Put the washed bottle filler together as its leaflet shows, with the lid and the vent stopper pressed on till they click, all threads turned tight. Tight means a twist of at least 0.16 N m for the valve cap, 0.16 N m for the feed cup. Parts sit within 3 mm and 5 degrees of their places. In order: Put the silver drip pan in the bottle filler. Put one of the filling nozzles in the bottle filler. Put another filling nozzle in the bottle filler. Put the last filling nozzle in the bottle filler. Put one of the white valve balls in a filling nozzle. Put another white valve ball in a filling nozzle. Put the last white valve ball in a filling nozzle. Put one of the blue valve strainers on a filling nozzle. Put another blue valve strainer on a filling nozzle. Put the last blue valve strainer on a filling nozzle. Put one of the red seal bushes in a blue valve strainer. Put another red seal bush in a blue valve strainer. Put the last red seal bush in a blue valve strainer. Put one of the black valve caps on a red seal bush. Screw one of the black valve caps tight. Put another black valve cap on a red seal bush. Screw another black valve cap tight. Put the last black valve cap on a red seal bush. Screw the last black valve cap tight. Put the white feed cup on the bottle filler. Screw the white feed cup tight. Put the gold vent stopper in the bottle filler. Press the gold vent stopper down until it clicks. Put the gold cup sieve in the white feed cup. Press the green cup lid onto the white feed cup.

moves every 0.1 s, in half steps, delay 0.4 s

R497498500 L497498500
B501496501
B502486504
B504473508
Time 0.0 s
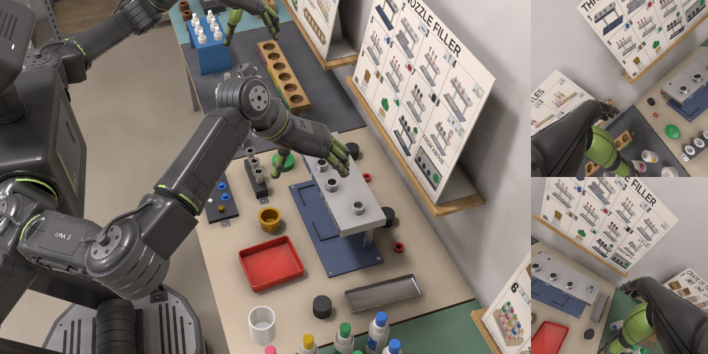C547 R507685428501600501598499518096t515488623i521606624m504606625r487607622l472604602e442657360 L479693542500600500402500482096t515512623i521394624m504394625r487393622l472396602e406692574

B506461511
L502494485 B507451513
B508445515
B509443516
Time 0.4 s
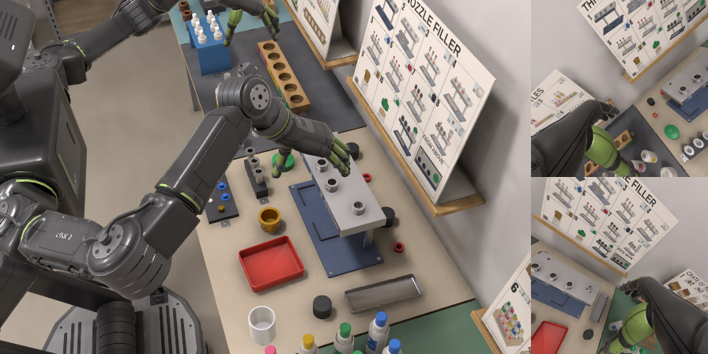C547 R509685426501600500598499519096t515488623i521606624m504606625r487607622l472604602e445657356 L479693540500600499402500481096t515512623i521394624m504394625r487393622l472396602e407692569

B509446516
B508451514
B506459512
B504471508
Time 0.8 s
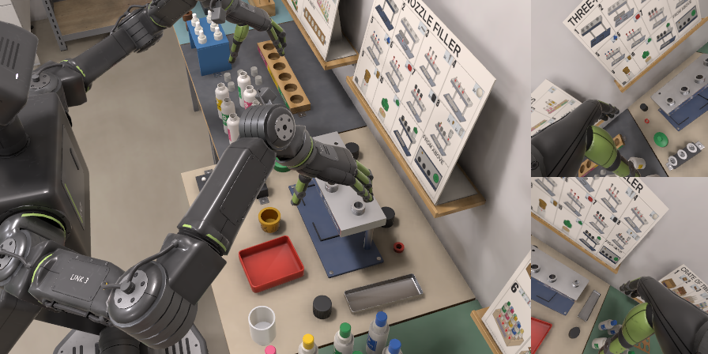C547 R518686408500600501597500523096t515488623i521606624m504606625r487607622l472604602e456657338 L483692520500600500403500477096t515512623i521394624m504394625r487393622l472396602e410692549

B502484505
hold
hold
hold
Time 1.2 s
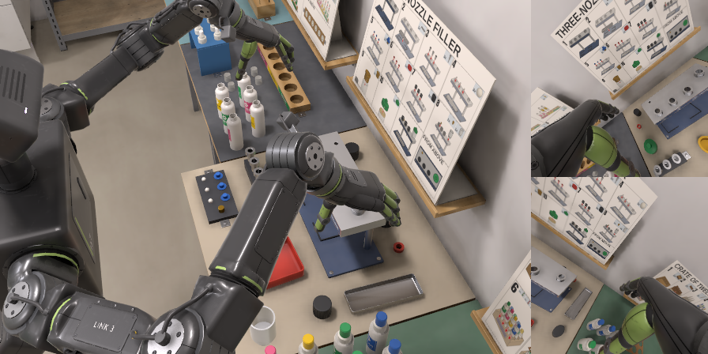C547 R526686396500600501596500527096t515488623i521606624m504606625r487607622l472604602e466657325 L487692508500600500404500473096t515512623i521394624m504394625r487393622l472396602e412692534

hold
hold
hold
hold
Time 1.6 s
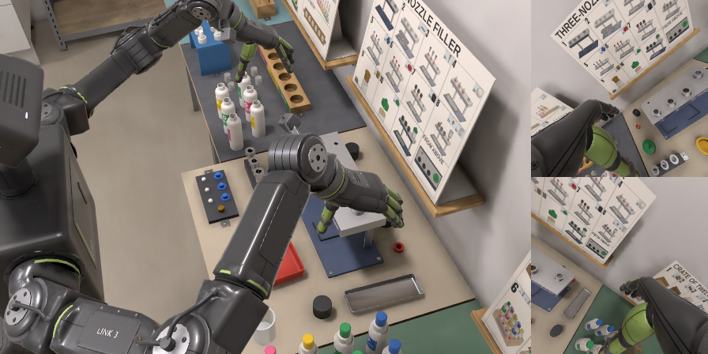C547 R525685398501600500596499527096t515488623i521606624m504606625r487607622l472604602e467657324 L486693509500600499404500473096t515512623i521394624m504394625r487393622l472396602e411692533

hold
hold
Lm500501500
Li498500500m500515500r500508501l500501501
